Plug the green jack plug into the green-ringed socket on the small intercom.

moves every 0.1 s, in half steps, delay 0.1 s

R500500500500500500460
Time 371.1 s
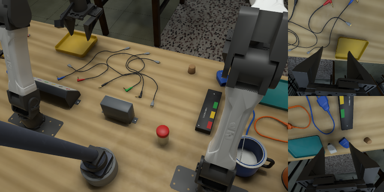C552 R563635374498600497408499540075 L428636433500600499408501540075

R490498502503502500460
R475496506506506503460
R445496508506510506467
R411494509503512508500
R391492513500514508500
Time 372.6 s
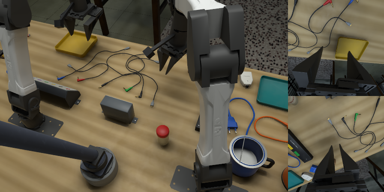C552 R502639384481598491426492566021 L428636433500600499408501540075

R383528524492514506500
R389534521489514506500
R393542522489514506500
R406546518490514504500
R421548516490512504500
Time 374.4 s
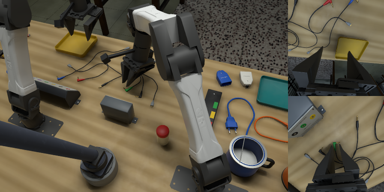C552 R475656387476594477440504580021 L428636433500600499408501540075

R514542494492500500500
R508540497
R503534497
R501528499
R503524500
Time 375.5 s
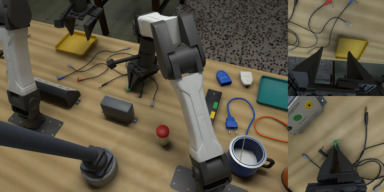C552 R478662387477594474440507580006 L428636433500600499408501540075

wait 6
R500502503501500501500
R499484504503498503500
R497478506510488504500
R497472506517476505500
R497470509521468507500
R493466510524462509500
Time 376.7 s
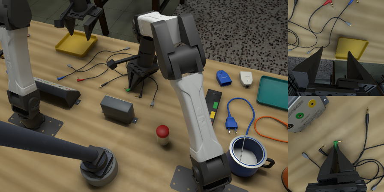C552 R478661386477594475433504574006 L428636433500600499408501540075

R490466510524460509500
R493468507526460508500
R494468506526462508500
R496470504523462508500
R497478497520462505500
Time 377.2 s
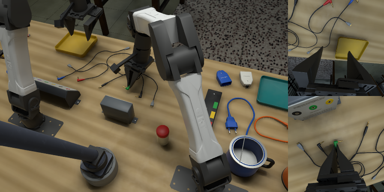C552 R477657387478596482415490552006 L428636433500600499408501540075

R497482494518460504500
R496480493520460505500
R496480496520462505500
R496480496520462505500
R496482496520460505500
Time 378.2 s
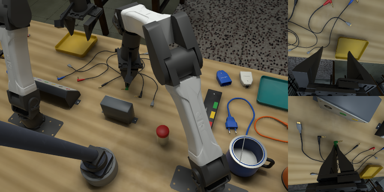C552 R476653383478597492403478488006 L428636433500600499408501540075

R496482493520460502500
R496484493520460502500
R494484494521460504500
R496484493521462504500
R494484494520462502500
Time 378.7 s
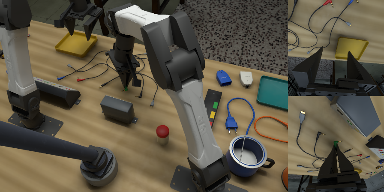C552 R475651380478597498413479456006 L428636433500600499408501540075

R494486492520460502500
R493488493521460501500
R494488492521462501500
R494488492521462501500
R496490490521462501500
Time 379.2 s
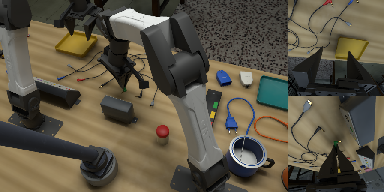C552 R474650378476597503431486429006 L428636433500600499408501540075

R493490490521462501500
R493490493518466501500
R494490494517472502500
hold
R499492499
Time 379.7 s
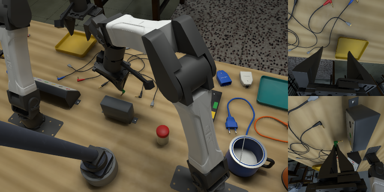C552 R473649375474596508455496411006 L428636433500600499408501540075

R497492503506498500500
hold
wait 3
R499494499504498501500
R498496496
R498498490503496503500
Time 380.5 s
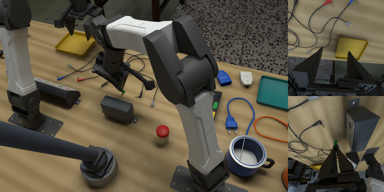C552 R472649375474596509456496410006 L428636433500600499408501540075

R498498487
R497498486
R495498487504500501500
R494496492
R496494496
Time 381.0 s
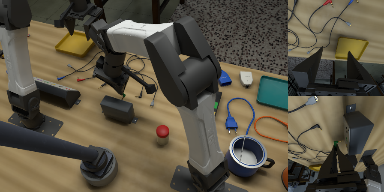C552 R473651372474596508457496410006 L428636433500600499408501540075

R496492499
hold
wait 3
R496494499
R496494496
R496494496
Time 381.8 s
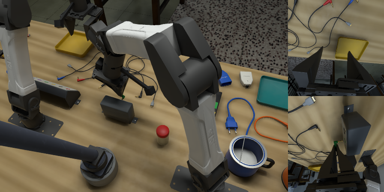C552 R472651371474596508457496410006 L428636433500600499408501540075

R496492496
hold
R496494499
hold
R496492499
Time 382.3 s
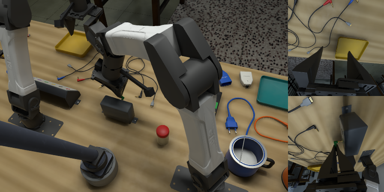C552 R472651370473596508457495410006 L428636433500600499408501540075

R496492493
R493494487500500503500
R491494478494500503500
R489494471492500503500
R488494461487500505500
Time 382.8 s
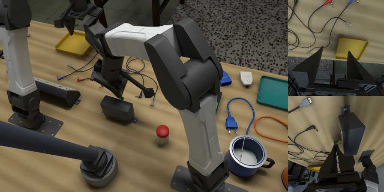C552 R472651369474596508457496410006 L428636433500600499408501540075

R485496455485498505500
R486496454
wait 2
R481496435476498508500
R474496414468498511500
R470494392458498512500
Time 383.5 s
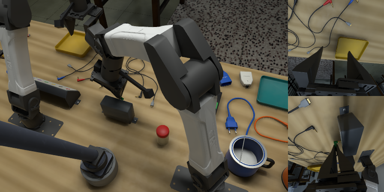C552 R471651367473596506457494410006 L428636433500600499408501540075

R469492376452498512500
R464490355442496514500
R462486334432496516500
R459480314423496517500
R455476295413498516500
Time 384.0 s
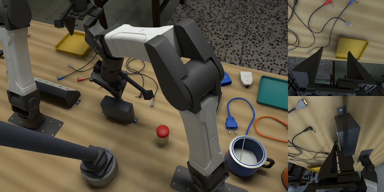C552 R471651365473596504457492410006 L428636433500600499408501540075

R454472282407498516500
R450468268400498518500
R449470266397500518500
R446472269396500520500
hold
hold
R445474291407500519500
R447478312418498519500
R449484333428498517500
R451488354440496517500
R457490379449496515500
R461490405461496512500
R469494429471496511500
R478498451482498508500
R484498471490498504500
R491498492497498503500
R497498511506498500500
R502498530513500498500
R505498535514500497500
R504500534
R504500534514498497500
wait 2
R497496511507496498510
R493492496503494500504
R490488490500496503500
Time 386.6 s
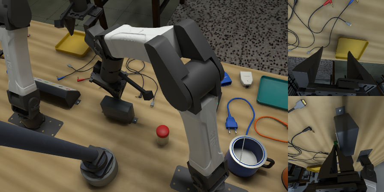C552 R471651368473596508456495410012 L428636433500600499408501540075

R490484490
R494478497
R496474496
R497476497496496504500
R500480500490496504500
R502486504487496505500
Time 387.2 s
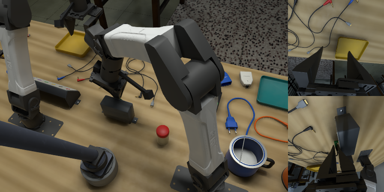C552 R471650367473596507457494410010 L428636433500600499408501540075

R509500511486498506500
R516512512482496508500
R521518509479494508500
R518526504480494506500
R517532497485496505500
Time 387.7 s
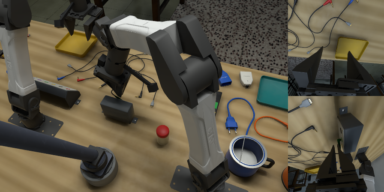C552 R473649370467594496461482410010 L428636433500600499408501540075

R508528491
R501520487493498502500
R495506479493500502500
R489494465490500504500
R484490441482498505500
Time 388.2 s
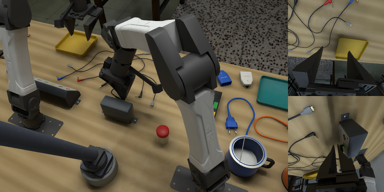C552 R474653368465593488463475411010 L428636433500600499408501540075

R478484413469498506500
R472480385456498508500
R466476362448498508500
R466474362446498510500
R466476368448498508500
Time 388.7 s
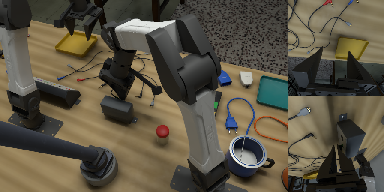C552 R475653366465593488462474411009 L428636433500600499408501540075

R471486400458498507500
R479496438472496506500
R488500475486496503500
R497502503497498500500
R500502506499498499500
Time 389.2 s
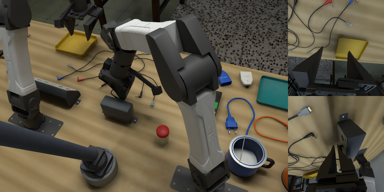C552 R474653368465593490463476410010 L428636433500600499408501540075

hold
R503500497
hold
R500496497497500500500
R502480507503500500500
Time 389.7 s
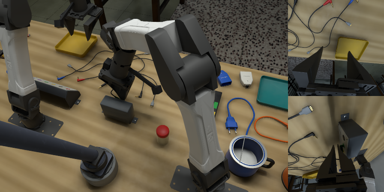C552 R475653368465593490463477410010 L428636433500600499408501540075

R506460514507502498530
R512440525511504497500
R518424531515504495500
R516410524515502495500
R515412522515502495500
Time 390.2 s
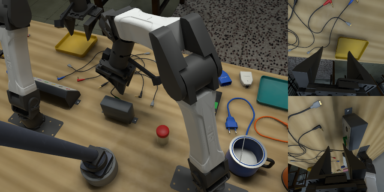C552 R477642374468595498460485410040 L428636433500600499408501540075

R513436518510502496500
R513462512506502494500
R512480508
hold
hold
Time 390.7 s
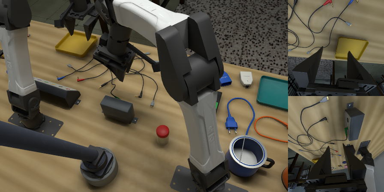C552 R478634376470595503459490410040 L428636433500600499408501540075

hold
hold
hold
hold
hold
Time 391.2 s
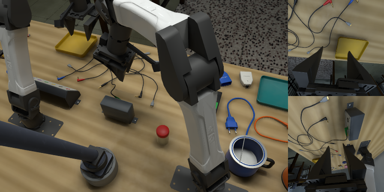C552 R478634376470595503459490410040 L428636433500600499408501540075

hold
hold
hold
hold
hold
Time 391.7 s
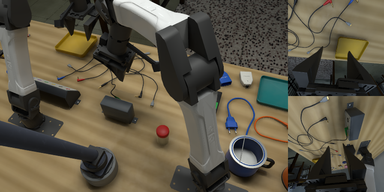C552 R478634376470595503459490410040 L428636433500600499408501540075

done
